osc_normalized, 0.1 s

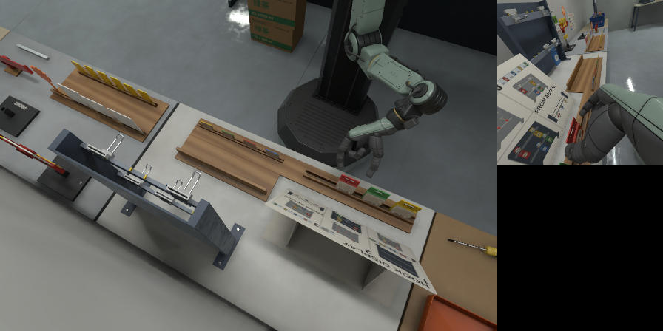R 541 239 140, 68 22 -70, 6 -97 -24, 43, tips 20 14 149, 20 99 150, 8 52 89, -13 48 80. Base. Camera 972 217 997, -30 -28 -91, -53 85 -8

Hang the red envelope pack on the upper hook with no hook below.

[0.004, 0.002, -0.016, 0.000, 0.000, 0.000, 0.25, 0.000, -0.007, 0.000, 0.000, 0.006, 0.000, 0.000, 0.000, 0.000, 0.000, 0.000, 0.000, 0.000, 0.000, 0.000]
